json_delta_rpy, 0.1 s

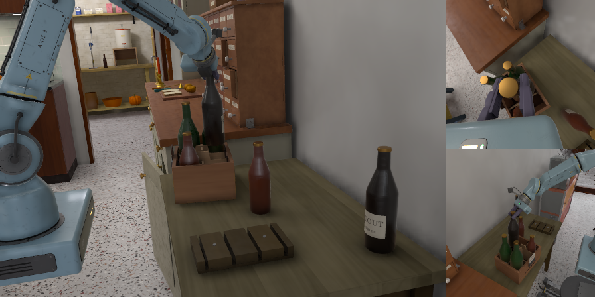R 573 292 359, 40 68 -62, 86 -51 0, 27. Base. Camera 347 -888 467, 19 94 -27, 98 -21 -6

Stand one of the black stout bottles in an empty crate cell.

{"arm": {"position": {"x": -0.5, "y": -0.1, "z": -3.2}, "grip": 0.02}}
